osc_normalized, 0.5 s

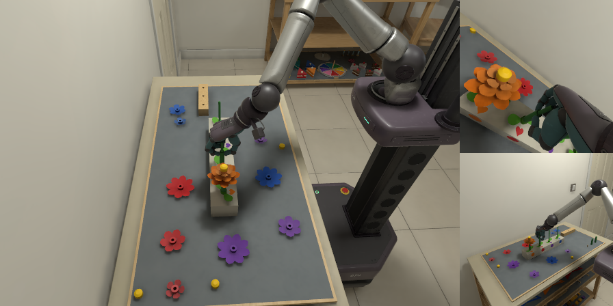R 615 145 119, 3 0 -100, 100 -1 3, 3, tips 18 33 106, 18 59 108, 7 44 68, -10 42 60, -22 40 54. Base. Camera 646 812 819, -6 -69 -72, -100 6 2

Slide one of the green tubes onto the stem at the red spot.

[0.000, -0.001, -0.007, 0.000, 0.000, 0.000, 1.00, 0.001, 0.006, 0.006, 0.006, -0.010, -0.005, 0.000, 0.000, -0.008, 0.000, 0.000, 0.000, 0.002, 0.007, -0.007, 0.000, 0.000, 0.000]
